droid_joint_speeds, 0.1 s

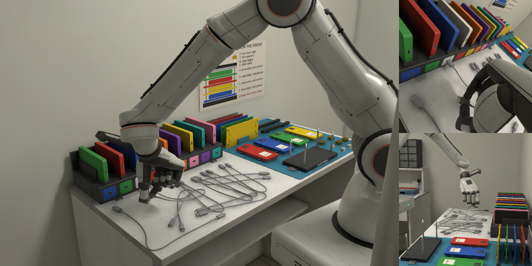R joints -43 30 106 -61 62 114, 550 290 39, 5 11 -99, 57 -82 -6, 2, tips 24 49 154, 26 81 156, 9 64 89, -15 61 80, -31 60 72. Torso joints 518. Base. Camera -317 684 572, 79 -51 -34, -55 -84 -2

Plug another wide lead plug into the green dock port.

[0.01, 0.30, -0.48, 0.16, 0.58, 0.06, 1.00, 0.000, 0.000, 0.000, 0.000, 0.000, 0.000, 0.000, 0.000, 0.000, 0.000, 0.000, 0.000, 0.000, 0.000, 0.000, 0.000, 0.000, 0.000, 0.00]
